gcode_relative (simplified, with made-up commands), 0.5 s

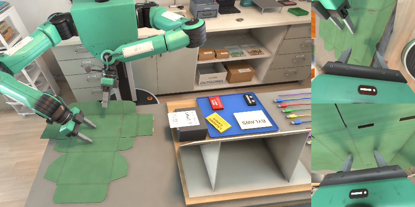R 645 -132 18, 8 51 -86, -99 17 0, 65. L 521 -54 65, 49 -29 -82, -85 2 -52, 71. Base. Camera 1164 92 659, -70 9 -71, 18 98 -5

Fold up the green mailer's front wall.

T1 G91 G1 X0.0 Y0.4 Z0.1 A0.0 B0.0 C0.0 S66.0
T2 G91 G1 X56.0 Y-3.5 Z6.1 A-10.6 B5.7 C-1.8 S70.5
